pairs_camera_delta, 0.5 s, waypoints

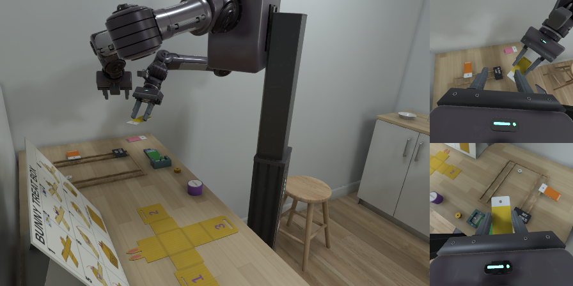R -299 -105 1248, -30 91 -29, -92 -19 34, 44. L -354 -171 1135, -21 38 90, 97 -4 24, 59. Base. Camera 1379, 5 -92 -38

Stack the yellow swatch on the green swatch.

R: position x=-3 y=+0 z=+3 rotation rx=-0.2 ry=+0.1 rz=-0.1 grip=-12 | L: position x=-3 y=+0 z=+3 rotation rx=-0.1 ry=+0.0 rz=-0.1 | base forward=+0 left=+0 turn_left=+0.0
